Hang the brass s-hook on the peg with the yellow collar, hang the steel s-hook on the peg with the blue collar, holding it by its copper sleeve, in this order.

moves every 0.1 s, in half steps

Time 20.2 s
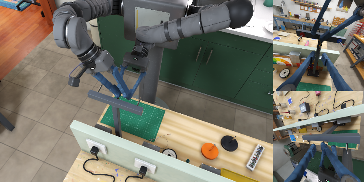C553 R491641349550585485422552535018e436619432 L490657357466539414407500537024e587596401

hold
hold
hold
hold
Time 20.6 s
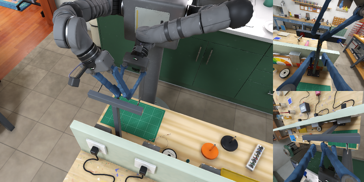C553 R491641349550585485422552535018e436619432 L490657357466539414407500537024e587596401

hold
hold
hold
hold
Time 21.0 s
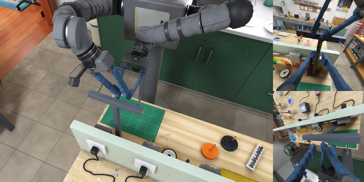C553 R491641349550585485422552535018e436619432 L490657357466539414407500537024e587596401

hold
hold
hold
hold
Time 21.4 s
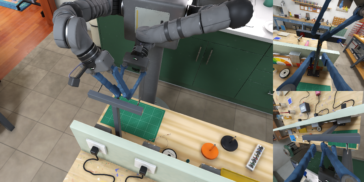C553 R491641349550585485422552535018e436619432 L490657357466539414407500537024e587596401

hold
hold
hold
hold
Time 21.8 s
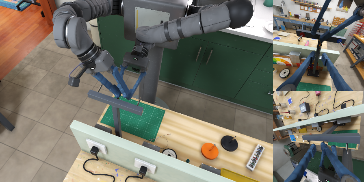C553 R491641349550585485422552535018e436619432 L490657357466539414407500537024e587596401

hold
hold
hold
hold
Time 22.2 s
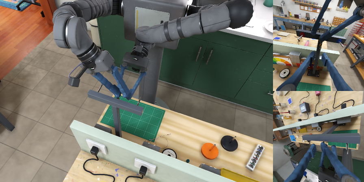C553 R491641349550585485422552535018e436619432 L490657357466539414407500537024e587596401

hold
hold
hold
hold
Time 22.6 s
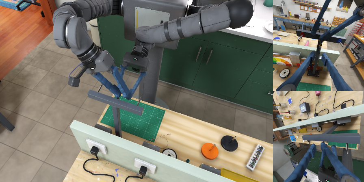C553 R491641349550585485422552535018e436619432 L490657357466539414407500537024e587596401

hold
hold
hold
hold
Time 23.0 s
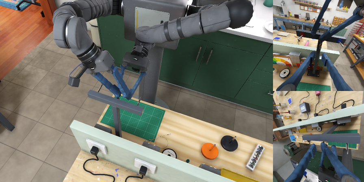C553 R491641349550585485422552535018e436619432 L490657357466539414407500537024e587596401

hold
hold
L500500498502506500494
L498500496502512500500
L499500494504520502500
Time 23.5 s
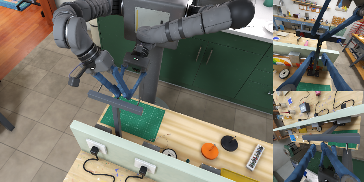C553 R491641349550585485422552535018e436619432 L490657357464539416408500539024e589597400

L497502492504528502500
L497500488506536503500
L497500486506542503500e600552485
L497500486508546505500e601556491
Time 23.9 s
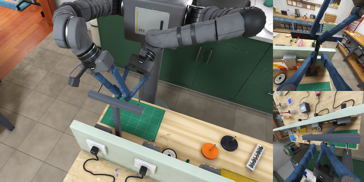C553 R491641349550585485422552535018e436619432 L489657355449541425417498555018e601604398

L497502486508548505500
L497502488508544505500
L497500490506538505497
L495498490504530502500
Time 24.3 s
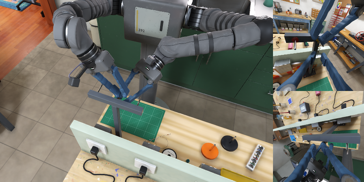C553 R491641349550585485422552535018e436619432 L489658353431543441433493574018e615612397

L491498489502522502500
L487500487
L483500486
L485500489
